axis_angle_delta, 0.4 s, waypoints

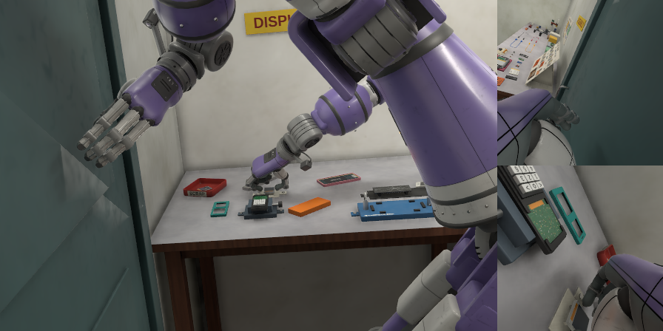R 389 -433 11, 9 -49 -87, 98 18 0, 19, tips 17 23 106, 17 70 107, 6 44 74, -10 40 66. L 459 302 361, 80 23 -55, 32 -95 7, 96, tips 15 12 123, 21 -106 124, 4 -106 125, -13 -107 122. Base. Camera 27 1064 545, 25 -92 -29, -97 -24 -9

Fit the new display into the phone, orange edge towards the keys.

right position: -0.1 0.1 0.0; rotation: -0.80 0.59 0.05 0.4; gripper: 1.2; thumb: 0.0 0.5 0.0; index: 0.0 -0.5 0.0; middle: 0.0 0.0 0.0; ring: 0.0 0.0 -0.1
base: 0.0 0.0 0.0
